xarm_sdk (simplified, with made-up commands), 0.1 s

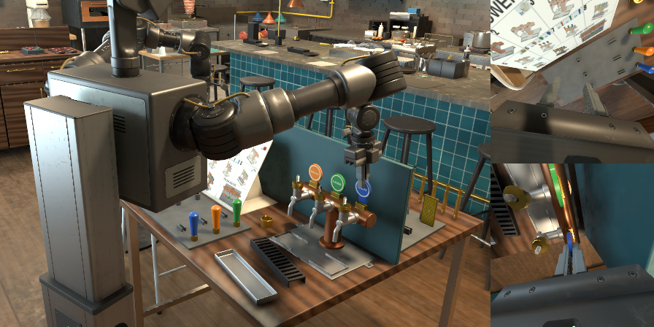R 572 -399 258, 8 -8 -99, 95 -30 10, 5. L 610 261 312, 0 0 -100, -86 -51 0, 44. Base. Camera -696 -880 817, 76 54 -36, 59 -81 2
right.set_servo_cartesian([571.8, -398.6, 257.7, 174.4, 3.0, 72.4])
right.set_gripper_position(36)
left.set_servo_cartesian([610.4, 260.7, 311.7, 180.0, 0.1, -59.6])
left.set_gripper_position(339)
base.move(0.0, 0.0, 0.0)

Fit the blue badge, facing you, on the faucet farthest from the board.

right.set_servo_cartesian([571.4, -398.4, 252.9, 174.4, 3.0, 72.4])
right.set_gripper_position(0)
left.set_servo_cartesian([610.4, 260.8, 311.7, 180.0, 0.1, -59.6])
